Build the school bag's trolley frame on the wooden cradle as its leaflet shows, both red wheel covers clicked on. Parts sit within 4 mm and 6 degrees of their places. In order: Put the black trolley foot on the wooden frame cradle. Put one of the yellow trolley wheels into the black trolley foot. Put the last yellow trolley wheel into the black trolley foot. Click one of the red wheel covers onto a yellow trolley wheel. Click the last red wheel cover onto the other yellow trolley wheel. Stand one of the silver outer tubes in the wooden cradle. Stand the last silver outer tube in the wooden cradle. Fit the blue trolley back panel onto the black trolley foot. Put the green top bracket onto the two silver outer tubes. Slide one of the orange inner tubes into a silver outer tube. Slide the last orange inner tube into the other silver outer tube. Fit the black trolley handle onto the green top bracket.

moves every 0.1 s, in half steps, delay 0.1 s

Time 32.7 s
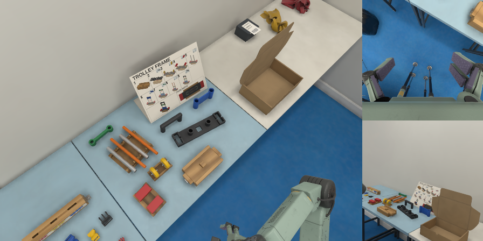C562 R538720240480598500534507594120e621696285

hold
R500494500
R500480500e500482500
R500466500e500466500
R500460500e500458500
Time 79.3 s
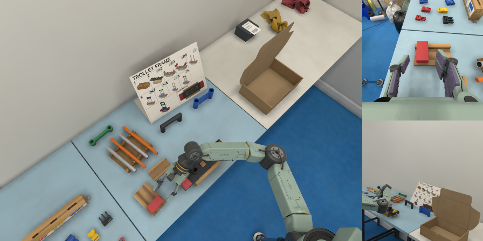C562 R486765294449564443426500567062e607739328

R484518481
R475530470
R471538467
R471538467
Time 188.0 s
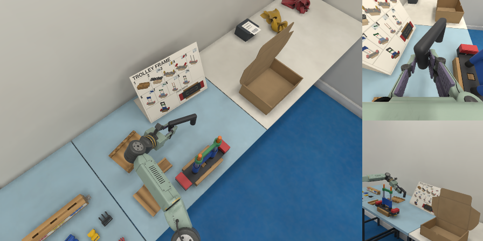C562 R494733360555555563575500434028e509704245

R543394442496520502500
R544396439
R548406437498500500500
R557416428502484498500
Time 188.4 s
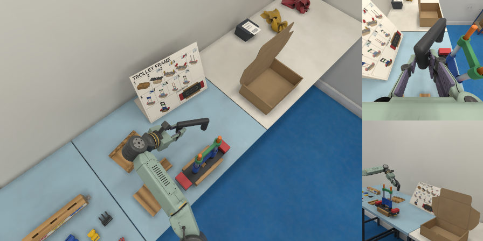C562 R503711347561557556568500426028e519691238

R559436422504468496500e639482424
R560464418507454493500e662520406
R559490420509446493500e660542390
R548506431510452495500
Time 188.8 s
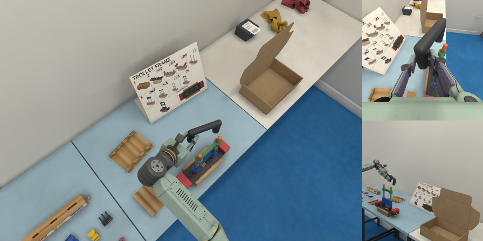C562 R516700330545552573585500448028e552693218

R535514446508464497500
R521514468504478498500
R511508485502490500500
R505502493500496500500
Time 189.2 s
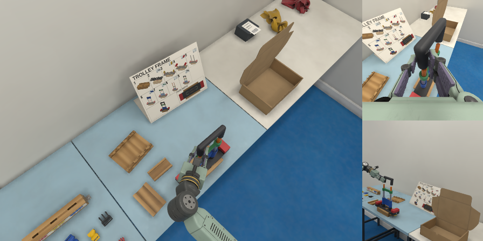C562 R522702320527547584595500469028e565700205

hold
hold
hold
hold
R500502500504500502500
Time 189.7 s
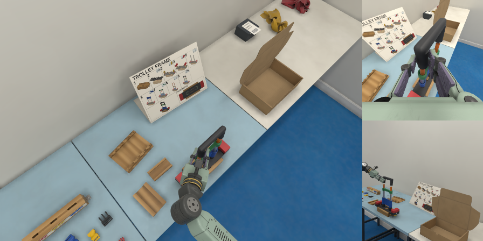C562 R522702319526547584595500470028e565700204

R500506500506502503500
R502510498506502503500
R502510498506502503500
R500510500506502503500
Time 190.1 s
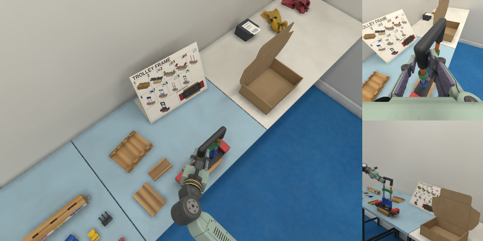C562 R523704319526545586595503469028e567703203

R500510500
R500512500
R500512500
R500512500
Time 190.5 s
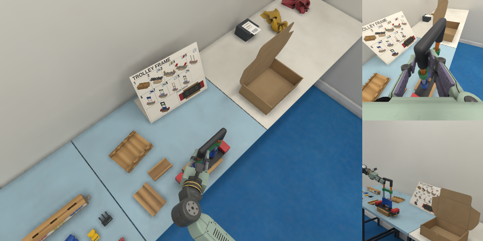C562 R523706319526543586595505468028e567705203

R500510500
R500510500
R500510500
R500512500
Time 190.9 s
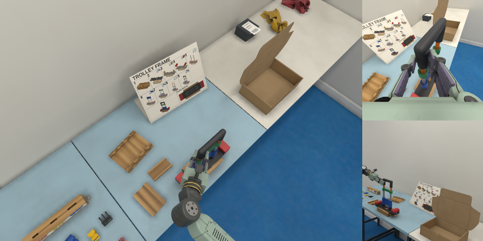C562 R523709319526543586595505468028e567706203

R500512500
R500510500
R500510500
R500508500
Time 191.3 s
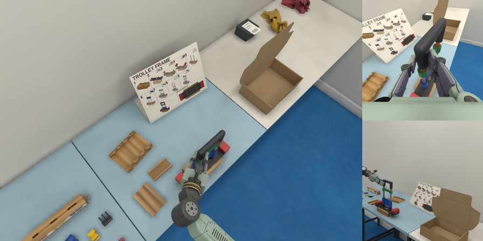C562 R523711319526543586595505468028e568707203

R500504500
hold
hold
R500502500498500500516
hold
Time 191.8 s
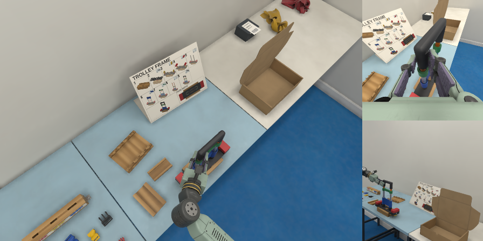C562 R523712319526543586595505468029e568707203

R500502500500500500500
hold
R500500500
hold
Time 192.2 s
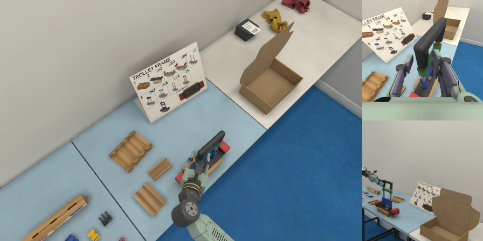C562 R523712319526543586595505468044e568708203

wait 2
R500492496
R497482490
R494466478
R491450471e501466486
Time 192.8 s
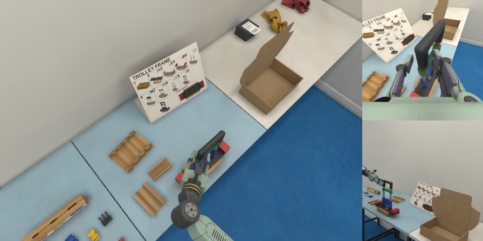C562 R522708317526543586595505468044e568706202

R489434465
R488426463500500500526
R489426465
R489424467
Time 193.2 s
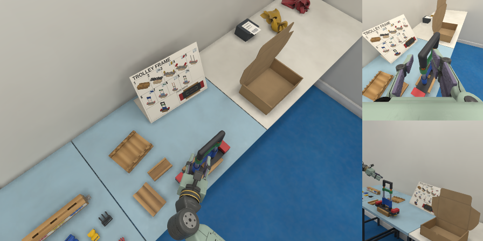C562 R520693309526543586595505469047e567697199

R491428469
R493436473
R496458482
R497476492
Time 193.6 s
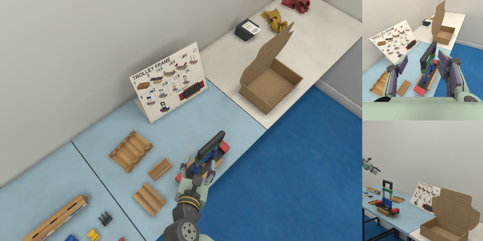C562 R518680303526543586595505469070e566690198

R498492498
hold
R500500500
hold
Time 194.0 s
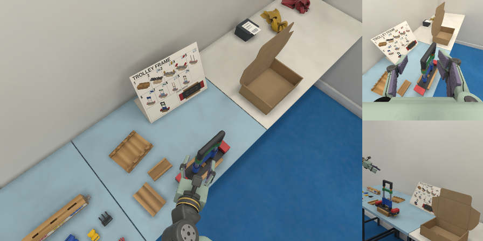C562 R518678303526543586595505468070e565689198

hold
hold
hold
hold
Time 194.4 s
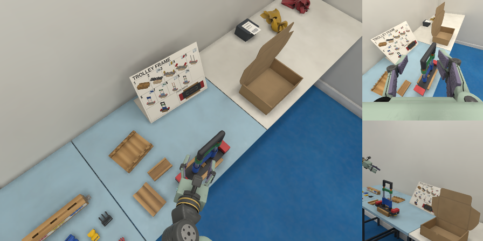C562 R518678303526543586595505468070e565689198

hold
hold
hold
hold
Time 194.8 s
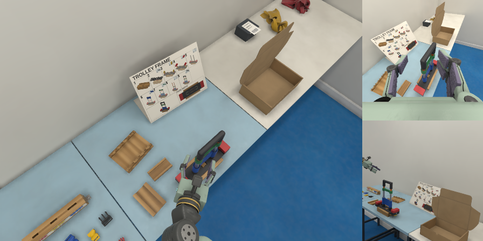C562 R518678303526543586595505468070e565689198

done
